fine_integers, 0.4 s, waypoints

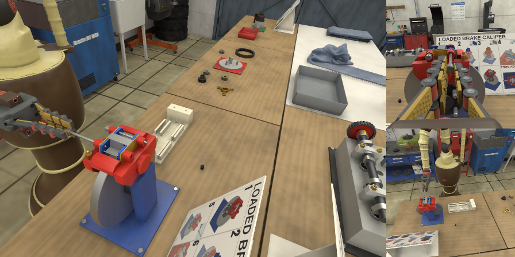R 606 -28 264, 92 39 0, 39 -92 0, 10. Base. Camera 1060 -91 605, -51 56 -65, 69 72 7
60582,-2825,26370,-19979,-4012,-20001,1032,0,0,0

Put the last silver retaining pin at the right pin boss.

62402,-2080,26397,-20000,-3998,-19995,0,4,-3,-3
